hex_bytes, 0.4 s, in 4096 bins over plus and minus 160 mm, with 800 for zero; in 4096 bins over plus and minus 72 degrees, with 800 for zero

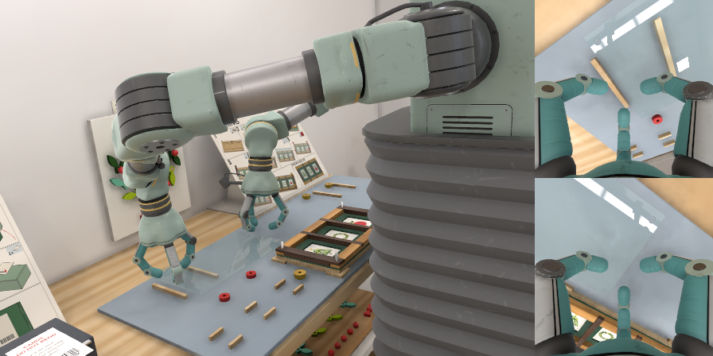R -64 459 1110, -11 98 -14, 57 18 80, 45, tips 0 -31 133, 26 15 133, -26 15 133. L -234 449 877, 6 99 9, 58 -10 81, 46, tips 0 31 133, 27 -15 132, -26 -15 133. Base. Camera 492, -3 28 96, 100 9 0

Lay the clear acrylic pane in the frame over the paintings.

7F681B8B3800800800ADF8008008008008008008008008008067EA8B2800800800AD6800800800800800800800800800800800800
